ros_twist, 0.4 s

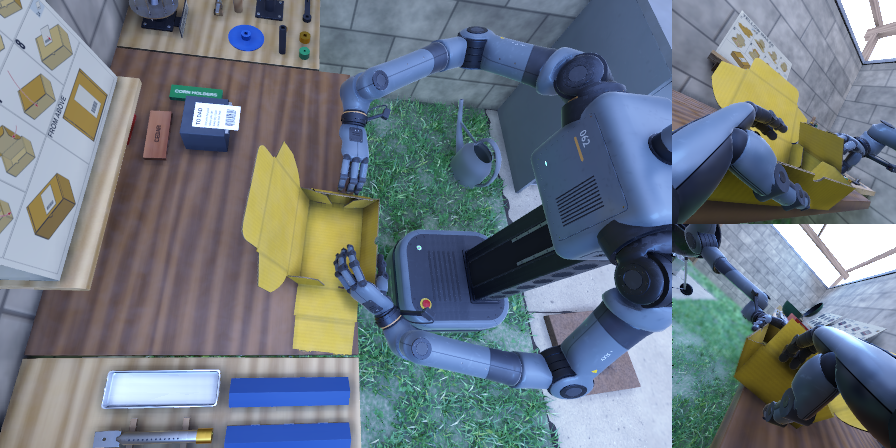R 558 -96 831, 9 49 -87, 0 87 49, 62, tips 17 8 124, 27 86 125, 6 86 125, -16 86 121. L 533 105 826, 6 -99 -12, -89 1 -46, 86, tips 17 4 124, 28 -97 125, 6 -98 125, -17 -98 121. Base. Camera 739 359 1636, -16 -38 -91, -99 3 16

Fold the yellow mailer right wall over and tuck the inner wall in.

right_twist: {linear: {x: 0.000, y: 0.000, z: 0.000}, angular: {x: 0.00, y: 0.00, z: 0.01}}
right_gripper: {position: 0.062}
right_thumb: {thumb_x: 0.000, thumb_y: 0.000, thumb_z: 0.000}
right_index: {index_x: 0.000, index_y: 0.000, index_z: 0.000}
right_middle: {middle_x: 0.000, middle_y: 0.000, middle_z: 0.000}
right_ring: {ring_x: 0.000, ring_y: 0.000, ring_z: 0.000}
left_twist: {linear: {x: 0.000, y: 0.000, z: 0.000}, angular: {x: 0.00, y: 0.00, z: 0.00}}
left_gripper: {position: 0.086}
left_thumb: {thumb_x: 0.000, thumb_y: 0.000, thumb_z: 0.000}
left_index: {index_x: 0.000, index_y: 0.000, index_z: 0.000}
left_middle: {middle_x: 0.000, middle_y: 0.000, middle_z: 0.000}
left_ring: {ring_x: 0.000, ring_y: 0.000, ring_z: 0.000}
cmd_vel: {linear: {x: 0.000, y: 0.000}, angular: {z: 0.000}}
